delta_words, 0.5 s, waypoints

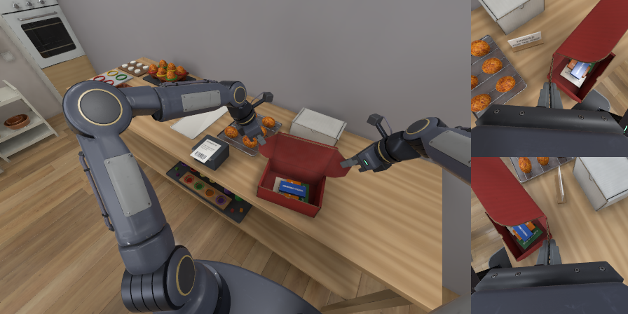R 353 482 399, -29 87 40, 83 2 56, 2. L 93 482 504, 48 87 9, 20 -1 -98, 2. Base. Camera 1527, 0 75 66, 100 0 0

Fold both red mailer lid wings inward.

R left 18 down 1 near 8 cw 23 close 2 L right 7 down 1 near 19 ccw 23 tipleft 1 close 2 B500500500
